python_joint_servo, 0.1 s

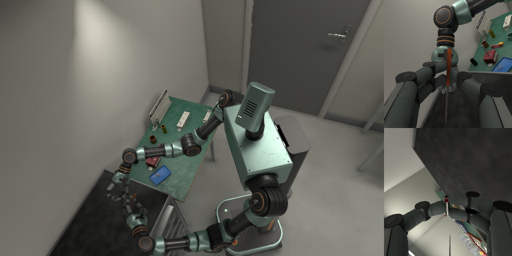R joints 40 -6 65 40 -66 155, 735 -29 320, 52 67 -53, -65 -8 -75, 2, tips 0 -11 130, 12 9 131, -12 9 131. L joints 32 4 85 77 -85 -17, 615 41 427, 22 -95 -22, -71 0 -71, 0, tips 0 10 145, 12 -8 146, -12 -8 146. Torso joints 868. Base. Camera 293 512 1533, -1 -58 -81, -98 18 -12
right.servo_j([0.692, -0.107, 1.142, 0.695, -1.159, 2.700])
right.gripper.move(0.002)
right.move_thumb(0.000, -0.011, 0.130)
right.move_index(0.012, 0.009, 0.131)
right.move_middle(-0.012, 0.009, 0.131)
left.servo_j([0.557, 0.068, 1.488, 1.341, -1.477, -0.302])
left.gripper.move(0.000)
left.move_thumb(0.000, 0.010, 0.145)
left.move_index(0.012, -0.008, 0.146)
left.move_middle(-0.012, -0.008, 0.146)
torso.move(0.868)
base.move(0.000, 0.000, 0.000)

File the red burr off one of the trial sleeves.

right.servo_j([0.705, -0.152, 1.064, 0.751, -1.119, 2.721])
right.gripper.move(0.000)
right.move_thumb(0.000, -0.005, 0.126)
right.move_index(0.012, 0.004, 0.128)
right.move_middle(-0.012, 0.004, 0.128)
left.move_thumb(0.000, -0.005, 0.138)
left.move_index(0.012, 0.004, 0.141)
left.move_middle(-0.012, 0.004, 0.140)
